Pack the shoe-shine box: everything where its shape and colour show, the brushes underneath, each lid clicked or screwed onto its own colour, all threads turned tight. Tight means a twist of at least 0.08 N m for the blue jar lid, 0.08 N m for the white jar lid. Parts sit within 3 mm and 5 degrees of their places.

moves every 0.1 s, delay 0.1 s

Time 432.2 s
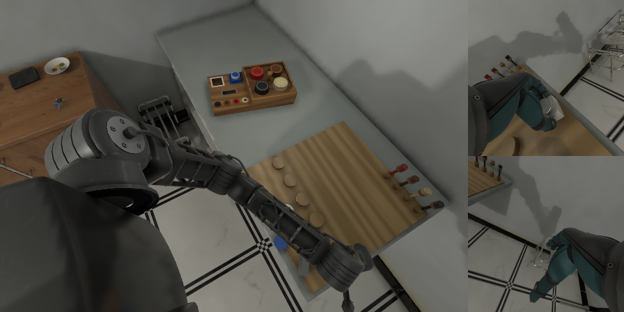C564 R586645141499600500595501530096t515488623i521606624m504606625r487607622e483598092 L583676248499600499402499481046t515484624i524423625m506423625r490460566e492638305 E572564

Lt500501500i500501500m500502500
Lt501493499i500502500m500503499
Lt501485497i499505499m500506497r500500497
Lt502478496i499508499m500509497
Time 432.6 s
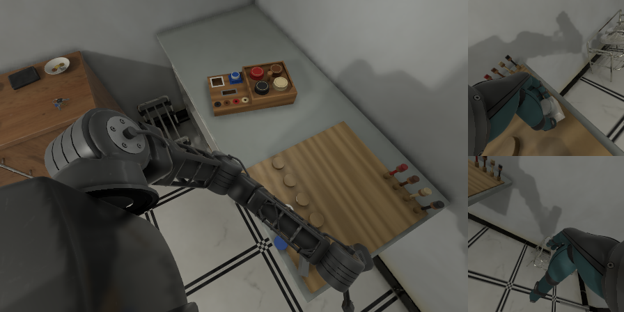C564 R586645141499600500595501530096t515488623i521606624m504606625r487607622e483598092 L583676248499600499402499481042t515483624i524426625m506426625r490460566e492638305 E572564

L500498500t501480496i499509498r500500497
L500486502t501480496i499510498m500511497r500500497
L500472505500499500500i499511498
L500460513500496500500m499511497r500500497
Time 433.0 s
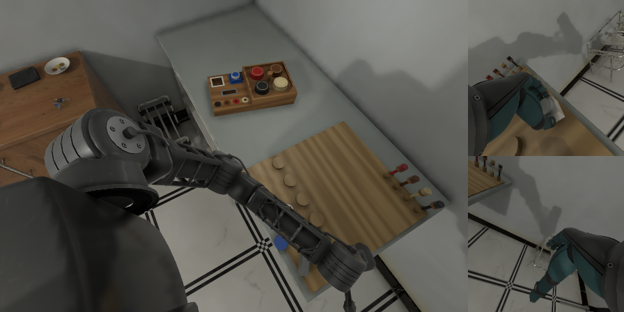C564 R586645141499600500595501530096t515488623i521606624m504606625r487607622e483598092 L583672249499600499402499481040t515481624i524426625m507426625r490459561e492638305 E572564

L499456524500493500500r500500497e507492512
L499461536500489500500e504492517
L499470546500486500500i499510498r500499497
L498481552500485501500
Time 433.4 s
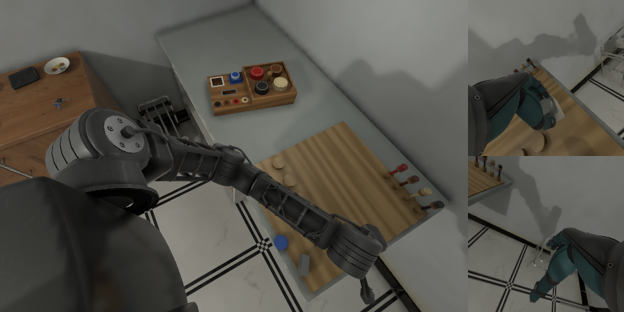C564 R586645141499600500595501530096t515488623i521606624m504606625r487607622e483598092 L583655261500600499405499469040t515481624i524427625m506427625r490459558e494635310 E572564

L497489555500484501500
L497495557501484500500r500499499
L497498557501484500500e488496521
L496500556501484500500e487495521
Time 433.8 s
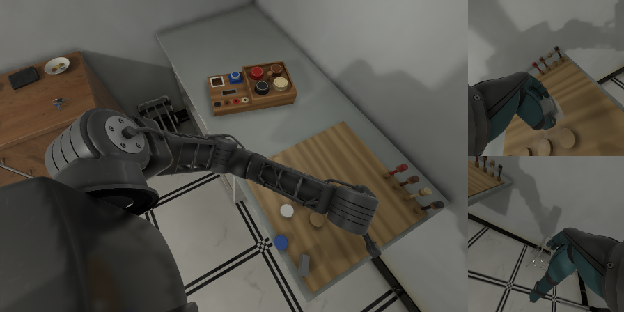C564 R586645141499600500595501530096t515488623i521606624m504606625r487607622e483598092 L582651284500600499415499447040t515481624i524427625m506427625r490458556e490634318 E572564

L494500556500484500500
L491500556500484500500
L489500556501484501500
L488500555501485500500
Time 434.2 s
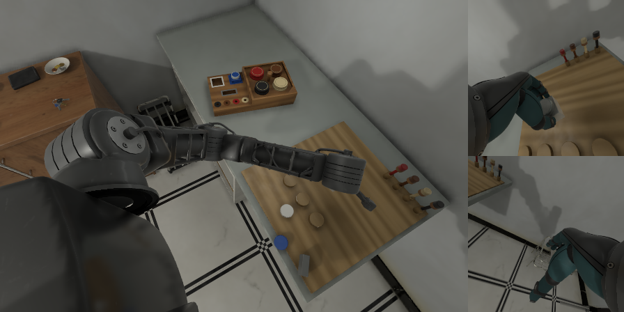C564 R586645141499600500595501530096t515488623i521606624m504606625r487607622e483598092 L579651308500600499430499429040t515481624i524427625m506427625r490458556e484633326 E572564

L486500555500485500500e482495518
L483500554500485500500e482494518
L481500554501486500500e481494517
L480500553501486500500e480494515
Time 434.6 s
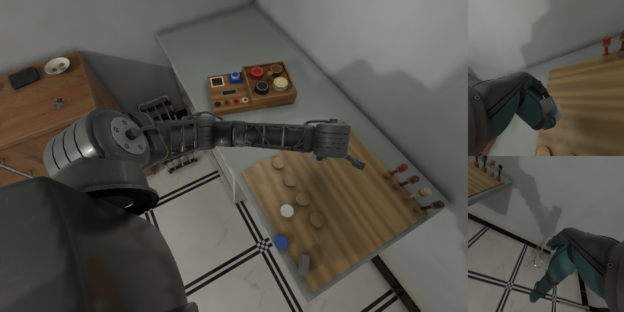C564 R586645141499600500595501530096t515488623i521606624m504606625r487607622e483598092 L572651332500600499447499415040t515481624i524427625m506427625r490458556e476631334 E572564

L478500552500486500500e480493514
L476500551500487500500
L474501550500488501500
L471500549501488501500
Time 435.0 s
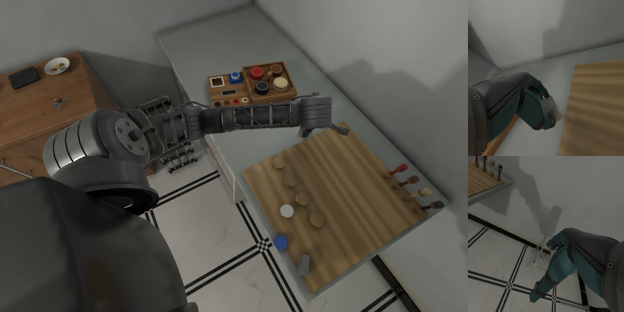C564 R586645141499600500595501530096t515488623i521606624m504606625r487607622e483598092 L562651354500600499465499406040t515481624i524427625m506427625r490458556e467628340 E572564

L470500548501488500500
L468500547500489500500
L466500546500490500500t500480496m500510498r499499500e473489512
L465500544501490500500e472488511
